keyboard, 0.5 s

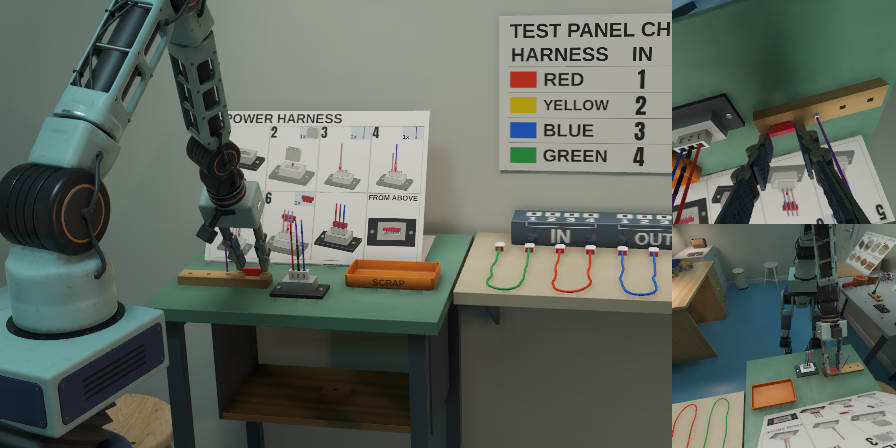R -182 650 1900, 12 84 53, -97 -1 24, 33. Base. Camera 699, -1 30 95, 100 5 0

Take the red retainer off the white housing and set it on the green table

> f4 z15
